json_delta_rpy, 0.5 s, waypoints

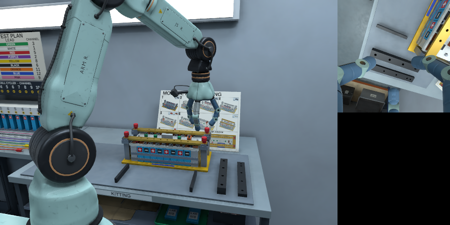R 355 -264 246, 4 0 -100, 99 -14 4, 60, tips 0 -38 147, 33 19 147, -33 19 147. Base. Camera -453 -362 526, 93 24 -28, 25 -97 -3

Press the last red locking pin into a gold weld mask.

{"done": true}
